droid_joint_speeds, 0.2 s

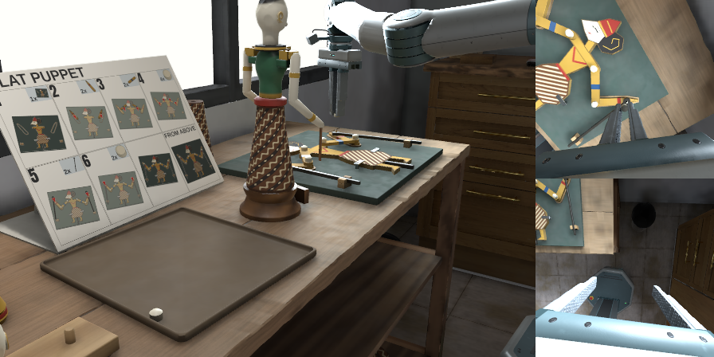R joints 107 33 -79 129 -67 96 -82, 416 -114 286, 0 0 -100, 0 -100 0, 128. L joints 78 22 -68 63 71 -100 110, 759 195 93, 0 0 -100, 96 -30 -1, 15. Torso joints 618. Base. Camera -22 1418 365, 61 -73 -31, -76 -64 0

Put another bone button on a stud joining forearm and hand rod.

[0.00, 0.00, 0.00, 0.00, 0.00, 0.00, 0.00, 0.00, -0.03, -0.01, 0.00, -0.03, -0.02, 0.03, -0.02, 1.00, 0.000, 0.000, 0.000, 0.00]
